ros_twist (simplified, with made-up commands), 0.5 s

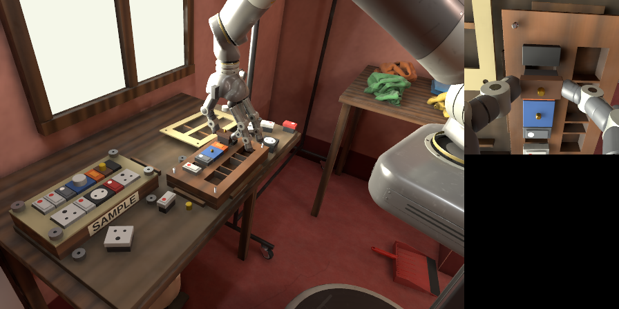R 586 135 111, -3 -1 -100, -96 -29 3, 40, tips 0 -33 175, 30 96 176, 0 30 177, -30 95 176. Camera 4 662 566, 59 -57 -57, -66 -75 7

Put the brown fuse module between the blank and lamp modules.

twist: {linear: {x: 0.001, y: 0.002, z: -0.043}, angular: {x: -0.02, y: 0.01, z: 0.00}}
gripper: {position: 0.025}
thumb: {thumb_x: 0.000, thumb_y: 0.000, thumb_z: 0.000}
index: {index_x: 0.000, index_y: 0.000, index_z: 0.000}
middle: {middle_x: 0.000, middle_y: 0.000, middle_z: 0.000}
ring: {ring_x: 0.000, ring_y: 0.000, ring_z: 0.000}
